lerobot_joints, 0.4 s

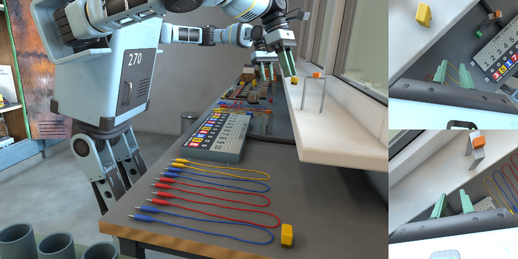R joints 120 11 -105 69 86 -82 80, 619 -88 259, 36 -17 -92, -38 -92 2, 32. L joints 98 57 -82 89 97 -71 -26, 556 313 187, 24 -34 -91, -83 -56 -1, 29. Torso joints 495. Base. Camera 558 -946 347, -25 92 -32, 96 26 2
{"right_j1.pos": 119.7, "right_j2.pos": 11.0, "right_j3.pos": -104.9, "right_j4.pos": 68.8, "right_j5.pos": 86.0, "right_j6.pos": -81.9, "right_j7.pos": 79.9, "right_grip.pos": 29, "left_j1.pos": 97.7, "left_j2.pos": 57.4, "left_j3.pos": -82.4, "left_j4.pos": 88.7, "left_j5.pos": 97.3, "left_j6.pos": -70.5, "left_j7.pos": -26.4, "left_grip.pos": 27, "t1.pos": 494.8, "forward.pos": 0.0, "left.pos": 0.0, "turn_left.pos": 0.0}

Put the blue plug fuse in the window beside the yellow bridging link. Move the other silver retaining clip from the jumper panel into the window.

{"right_j1.pos": 116.3, "right_j2.pos": 3.4, "right_j3.pos": -108.4, "right_j4.pos": 73.1, "right_j5.pos": 81.0, "right_j6.pos": -79.8, "right_j7.pos": 95.4, "right_grip.pos": 29, "left_j1.pos": 92.0, "left_j2.pos": 66.1, "left_j3.pos": -87.7, "left_j4.pos": 103.0, "left_j5.pos": 90.5, "left_j6.pos": -61.5, "left_j7.pos": -17.4, "left_grip.pos": 35, "t1.pos": 495.6, "forward.pos": 0.0, "left.pos": 0.0, "turn_left.pos": 0.0}
